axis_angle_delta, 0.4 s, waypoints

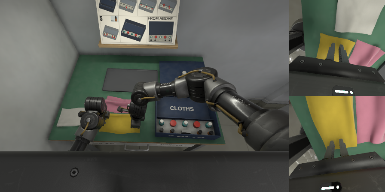R 375 57 31, 0 14 -99, 100 -2 0, 17. L 389 236 30, 0 7 -100, 100 -2 0, 14. Base. Head 0 60. Camera 117 0 787, 50 0 -87, 0 -100 0

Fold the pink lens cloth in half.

right position: 5.2 -0.1 2.6; rotation: -0.42 -0.91 0.03 0.3; gripper: 3.2
left position: 5.1 -0.4 2.7; rotation: 0.27 -0.92 -0.28 0.6; gripper: 3.2
base: 0.0 0.0 -0.1
head: 0.1 0.0
